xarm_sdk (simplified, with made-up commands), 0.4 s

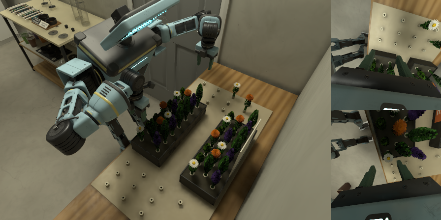R 332 -190 258, 0 0 -100, 100 1 0, 60. L 382 300 261, 0 0 -100, 100 1 0, 60. Base. Camera 827 -622 1014, -41 52 -75, 79 61 -1
right.set_servo_cartesian([331.6, -189.7, 258.1, -179.8, 0.1, 90.4])
right.set_gripper_position(461)
left.set_servo_cartesian([381.6, 299.9, 261.4, -179.8, -0.1, 90.4])
left.set_gripper_position(460)
base.move(0.0, 0.0, 0.0)

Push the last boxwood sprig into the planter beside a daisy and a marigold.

right.set_servo_cartesian([361.9, -281.0, 270.8, -179.3, 0.1, 90.4])
left.set_servo_cartesian([381.7, 299.7, 261.6, -179.8, -0.1, 90.4])
base.move(0.1, 0.1, 0.0)
